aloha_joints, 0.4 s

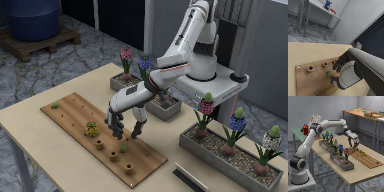R joints -29 39 62 -63 86 58, 749 239 85, -1 -1 -100, 70 -71 0, 26, tips 21 43 177, 30 90 178, 6 90 178, -18 91 173, -39 94 155. Torso joints 339. Base. Camera 1207 818 764, -55 -60 -58, -75 66 3
[-0.502, 0.673, 1.075, -1.092, 1.506, 1.017, 0.19, 0.021, 0.043, 0.177, 0.030, 0.090, 0.178, 0.006, 0.090, 0.178, -0.018, 0.091, 0.173, -0.039, 0.094, 0.155, 0.339, 0.000, 0.000, 0.000]

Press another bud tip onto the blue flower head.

[-0.498, 0.696, 1.067, -1.088, 1.490, 1.028, 0.19, 0.022, 0.042, 0.177, 0.030, 0.090, 0.178, 0.006, 0.090, 0.178, -0.018, 0.091, 0.173, -0.039, 0.094, 0.155, 0.339, 0.000, 0.000, 0.000]
